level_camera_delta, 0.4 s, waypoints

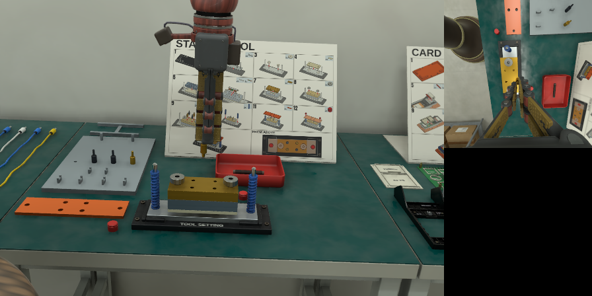R -13 282 736, -1 100 1, 0 -1 100, 3. Camera 1246, 2 39 92, 100 -4 0

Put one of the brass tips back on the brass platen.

R524525485500500498497
